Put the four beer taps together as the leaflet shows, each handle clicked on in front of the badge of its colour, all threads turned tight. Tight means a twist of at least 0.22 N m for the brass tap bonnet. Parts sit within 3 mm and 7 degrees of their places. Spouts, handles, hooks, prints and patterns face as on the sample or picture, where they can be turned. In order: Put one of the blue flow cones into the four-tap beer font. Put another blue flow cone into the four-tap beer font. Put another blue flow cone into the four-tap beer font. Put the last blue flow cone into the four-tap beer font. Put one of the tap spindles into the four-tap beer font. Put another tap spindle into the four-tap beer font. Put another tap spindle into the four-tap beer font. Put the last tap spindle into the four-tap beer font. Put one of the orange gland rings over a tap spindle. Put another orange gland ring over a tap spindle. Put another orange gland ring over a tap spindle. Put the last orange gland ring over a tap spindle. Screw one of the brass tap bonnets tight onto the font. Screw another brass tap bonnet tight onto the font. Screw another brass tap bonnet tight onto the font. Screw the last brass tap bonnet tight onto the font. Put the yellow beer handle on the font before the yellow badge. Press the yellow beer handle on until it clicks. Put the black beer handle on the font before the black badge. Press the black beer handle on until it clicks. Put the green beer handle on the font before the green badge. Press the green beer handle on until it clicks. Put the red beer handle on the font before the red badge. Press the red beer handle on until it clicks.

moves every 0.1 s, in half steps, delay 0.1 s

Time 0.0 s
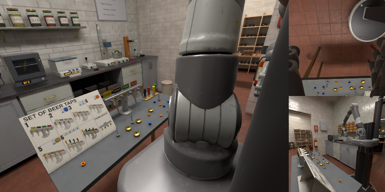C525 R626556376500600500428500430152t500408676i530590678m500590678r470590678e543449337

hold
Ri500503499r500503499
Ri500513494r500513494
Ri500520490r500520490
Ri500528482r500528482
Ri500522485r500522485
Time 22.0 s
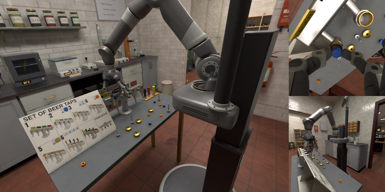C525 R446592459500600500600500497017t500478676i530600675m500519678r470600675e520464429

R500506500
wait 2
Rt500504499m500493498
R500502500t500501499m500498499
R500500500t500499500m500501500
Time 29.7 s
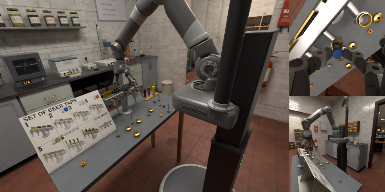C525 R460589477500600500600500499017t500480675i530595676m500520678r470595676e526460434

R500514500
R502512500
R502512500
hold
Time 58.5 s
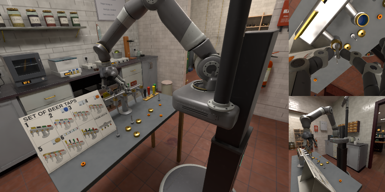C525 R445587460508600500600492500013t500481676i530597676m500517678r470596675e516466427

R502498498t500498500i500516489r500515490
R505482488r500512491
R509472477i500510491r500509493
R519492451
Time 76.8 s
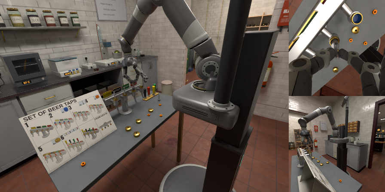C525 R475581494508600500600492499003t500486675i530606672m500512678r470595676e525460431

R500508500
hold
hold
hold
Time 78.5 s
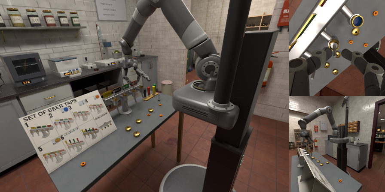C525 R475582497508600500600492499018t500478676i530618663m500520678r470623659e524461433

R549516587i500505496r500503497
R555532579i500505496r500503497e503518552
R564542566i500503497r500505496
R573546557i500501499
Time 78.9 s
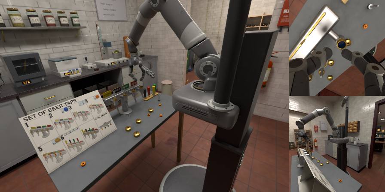C525 R486584514508600499600492499019t500478676i530624658m500520678r470620661e524465442

R577550547i500501499r500505496
R580554539502500500500r500504496
R580558537r500502498
R576560539
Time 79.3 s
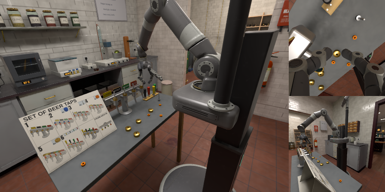C525 R502595525508600499600492499019t500478676i530623659m500520678r470623658e526468452

R572562538
R568562540
R562560538
R550554531
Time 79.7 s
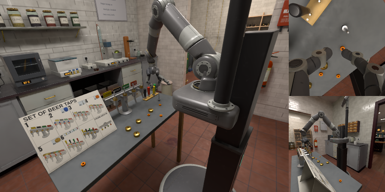C525 R519609534508600499600492499019t500478676i530623659m500520678r470624657e528474463

R535542520
R519528511
R508514504
R502504502
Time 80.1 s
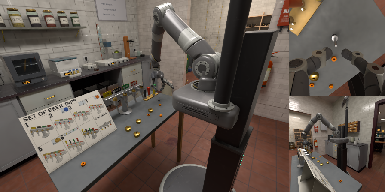C525 R527619539508600499600492499019t500478676i530623659m500520678r470624657e530480471

hold
hold
R498518498
R498538498
R498542500
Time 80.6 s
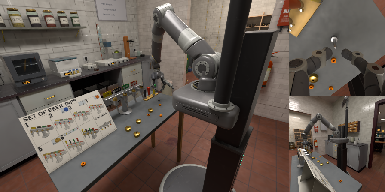C525 R527621539508600500600492499019t500478676i530623659m500520678r470624657e529481472

R500536502
R502528500
R500522498
R500512500
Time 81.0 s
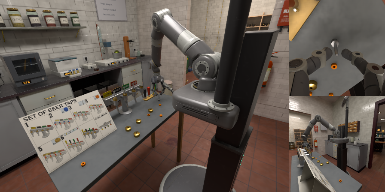C525 R527629539508600500600492499019t500478676i530623659m500520678r470624657e528486475

hold
hold
hold
Rt500505500m500495500
hold
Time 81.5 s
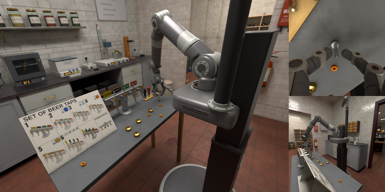C525 R527631539508600500600492499019t500478676i530623659m500520678r470624657e528487476

Rt500505500m500495500
Rt500505500m500495500
Rt500505500m500495500
Rt500505500m500495500
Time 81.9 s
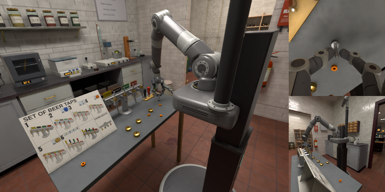C525 R527631539508600500600492499008t500483676i530623659m500515678r470624657e528487476

Rt500501499m500498499
Rt500503498i500500499m500494497r500498502
Rt500506497i500497503m500489495r500493506
Rt500508497i500493506m500488495
R498492498i500492506r500492506
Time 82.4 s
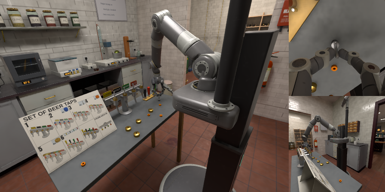C525 R527631539508600500600492499004t500485676i530620661m500512678r470623659e528487476

R498482498i500491507r500492506
R492462496i500493505r500492506
R483440489i500493504r500492505e508462470
R471426480500498500500i500496502r500492505
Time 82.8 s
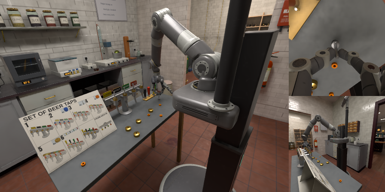C525 R526627539508600500600492499003t500486676i530612668m500512678r470613666e528484473

R464420474500492500500i500495503r500492505
R456418467498488500500i500493504r500492505
R454418465498488500500i500493504r500492504
R458420465500488498500
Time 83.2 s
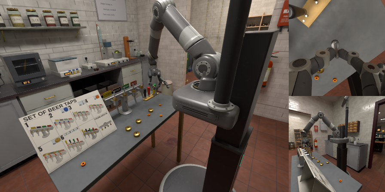C525 R518609533507600501600493504003t500486676i530605672m500512678r470603672e529473462

R460420464500486498500i500496502
R458420461498486500500r500496501
R458420461498486500500
R454426461498486500500
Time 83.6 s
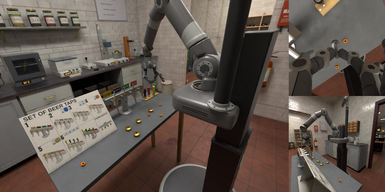C525 R509591525508600502599492514003t500486676i530599675m500512678r470597675e532463450

R444434459498488500500i500498501
R436452458498490500500
R436476462500492500500
R448496471
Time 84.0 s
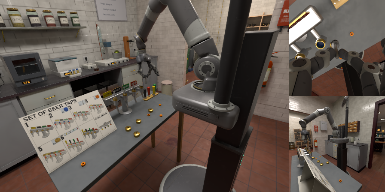C525 R497577516507600502597492523003t500486676i530597676m500512678r470594676e535458441

R465510482
R483512491498500500500
hold
hold
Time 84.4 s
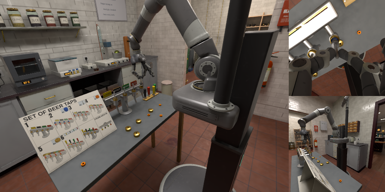C525 R489578511508600502596492525003t500486676i530597676m500512678r470594676e531459439

R502500500
hold
R500506502
R502514502
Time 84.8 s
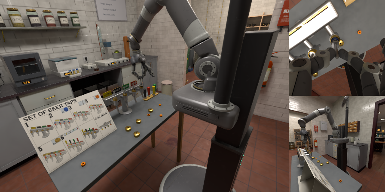C525 R489578511508600502597492525003t500486676i530597676m500512678r470594676e531459439

R502518502
R500518500
R500512500
R500506500
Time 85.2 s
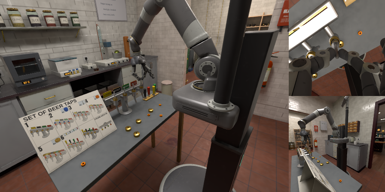C525 R489582511508600502597492525003t500486676i530597676m500512678r470594676e530460440

R500500500
hold
hold
hold
R500512500t500505498m500492497
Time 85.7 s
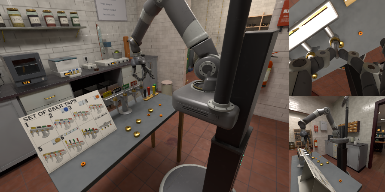C525 R489582511508600502597492525003t500486676i530597676m500512678r470594676e530461441

R500522500t500502499m500497499
R500522500t500499500m500501500
R500516500t500498500m500502500
Rt500497500m500503500
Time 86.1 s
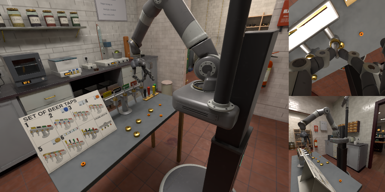C525 R489586512508600502596492525005t500485676i530597676m500513678r470594676e528462442

Rt500495500m500504500
Rt500494500i500513492m500506500r500514493
Ri500517490r500520489
Ri500516490
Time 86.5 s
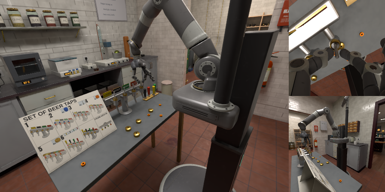C525 R489587511508600502597492525013t500481676i530599675m500517678r470597675e528462442

Ri500513491r500513492
Rt500489504i500509493m500510503r500508494
Rt500467508i500508494m500533507r500507495
Rt500444504i500507495m500556503r500506495
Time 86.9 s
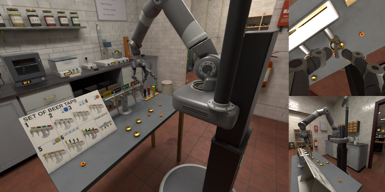C525 R489587511508600502597492525022t500477676i530617663m500521679r470617663e528462442

Rt500443498i500505496m500559497r500506495
Rt500455493m500542493
Rt500474493
hold
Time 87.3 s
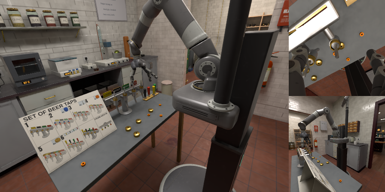C525 R489587511508600502597492525140t500420680i530624658m500583681r470623658e528462442

Rm500502499
R502496498t500502499m500496500
R506476492t500511499m500488500
R517454483
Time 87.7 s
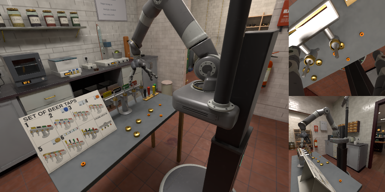C525 R489587511508600502597492525152t500409677i530625657m500589678r470624657e528462442

R540454460t500510499m500490499
R562468442t500508499m500490499
R570498430500500502500t500507500m500489500
R570526430t500506500m500488500
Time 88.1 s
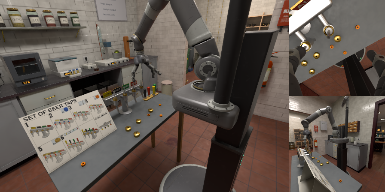C525 R497578503507600502597493525129t500422676i530625657m500575678r470624657e538454434

R560554438498500502500t500507500m500488500
R549574447498500502500t500507500m500488500
R543586457498500502500t500508500m500488500
R538590460498500504500t500508500m500488500
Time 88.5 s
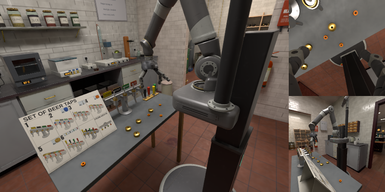C525 R511589489505600502597495525107t500430676i530625657m500560678r470624657e546450429

R534592462t500509499m500488497
R532592464500500504500t500509500m500488492
R532594466t500509500m500488487
R532594468500500504500t500510500m500488485
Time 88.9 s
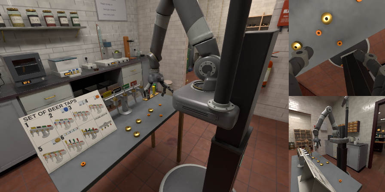C525 R518610480502600501597498525083t500438676i530625657m500545675r470624657e539455437

R526588472t500510500m500489490
R521576477t500509498m500490495
R513558485t500512490m500491498
R504538492500500502500t500512486m500494499
